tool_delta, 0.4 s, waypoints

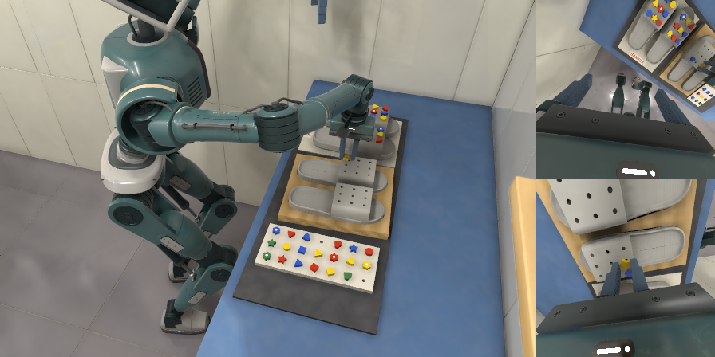R 205 846 951, -1 100 -1, -97 -1 23, 19. L 134 588 1281, 0 100 0, 9 0 -100, 110. Base. Camera 971, -1 70 71, 100 1 0

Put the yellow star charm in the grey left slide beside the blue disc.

R493499506500499501495 L500500500 B500500500
